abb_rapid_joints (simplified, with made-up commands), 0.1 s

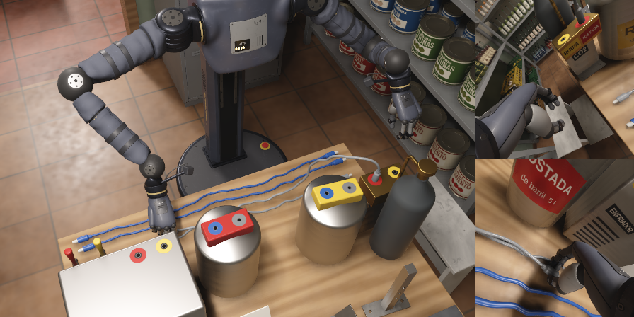R joints 80 76 -117 107 28 -36 75, 493 -409 795, 3 -3 -100, 99 -10 3, 12, tips 13 32 124, 24 59 125, 6 59 125, -10 41 58, -21 40 52. L joints 21 46 -4 120 40 -94 23, 507 341 958, 0 2 -100, -100 -1 0, 28, tips 15 -25 124, 24 -68 125, 6 -68 126, -10 -40 66, -22 -39 59. Torso joints 687. Base. Camera 1265 -515 2165, -56 23 -80, 38 93 1
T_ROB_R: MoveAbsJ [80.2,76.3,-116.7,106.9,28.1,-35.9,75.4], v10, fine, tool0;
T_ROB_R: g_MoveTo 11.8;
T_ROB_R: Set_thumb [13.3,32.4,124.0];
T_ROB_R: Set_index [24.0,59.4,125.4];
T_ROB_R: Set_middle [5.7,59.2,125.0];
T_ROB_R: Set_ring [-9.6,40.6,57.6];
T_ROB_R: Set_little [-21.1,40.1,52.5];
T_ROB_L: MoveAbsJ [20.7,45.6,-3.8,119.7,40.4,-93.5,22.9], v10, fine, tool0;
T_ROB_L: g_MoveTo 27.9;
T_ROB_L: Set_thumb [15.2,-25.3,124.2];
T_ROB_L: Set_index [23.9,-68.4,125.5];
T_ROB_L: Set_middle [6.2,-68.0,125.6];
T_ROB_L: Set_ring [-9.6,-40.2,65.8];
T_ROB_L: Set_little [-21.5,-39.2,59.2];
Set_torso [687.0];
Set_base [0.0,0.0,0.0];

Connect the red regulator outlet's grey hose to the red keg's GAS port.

T_ROB_R: MoveAbsJ [81.7,78.9,-114.9,111.9,29.0,-39.7,76.1], v200, fine, tool0;
T_ROB_R: g_MoveTo 0.0;
T_ROB_R: Set_thumb [17.6,61.1,112.0];
T_ROB_R: Set_index [20.8,44.7,119.4];
T_ROB_R: Set_middle [5.4,45.9,118.4];
T_ROB_R: Set_ring [-10.5,41.4,56.9];
T_ROB_R: Set_little [-21.2,41.1,51.7];
T_ROB_L: MoveAbsJ [20.5,45.7,-3.5,119.9,40.5,-93.5,22.9], v20, fine, tool0;
T_ROB_L: g_MoveTo 28.3;
T_ROB_L: Set_thumb [15.3,-25.6,124.3];
T_ROB_L: Set_index [23.8,-68.6,125.5];
T_ROB_L: Set_middle [6.2,-68.2,125.7];
T_ROB_L: Set_ring [-9.6,-40.3,66.6];
T_ROB_L: Set_little [-21.0,-39.9,59.1];
